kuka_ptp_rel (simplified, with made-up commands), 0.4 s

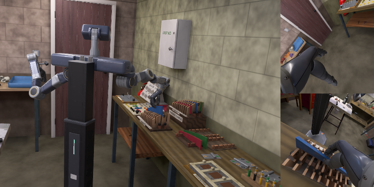R joints 9 87 148 7 -138 -113 -139, 559 -289 151, -9 -22 -97, -67 74 -10, 4, tips 15 38 124, 24 57 125, 6 57 126, -10 43 56, -22 42 51. L joints 107 60 -29 91 66 -109 -28, 221 611 288, -1 0 -100, -97 -26 1, 96, tips 15 12 123, 21 -106 124, 4 -106 125, -13 -107 122, -28 -104 102. Torso joints 669. Base. Camera -1428 -887 710, 91 34 -22, 37 -93 7

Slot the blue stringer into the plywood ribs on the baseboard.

R: PTP_REL {A1 -2.03, A2 2.31, A3 -6.51, A4 9.90, A5 7.36, A6 5.63, A7 -7.01}
R: GRIP(0.0)
L: PTP_REL {A1 -0.12, A2 -0.08, A3 0.19, A4 0.03, A5 -0.15, A6 -0.12, A7 -0.05}
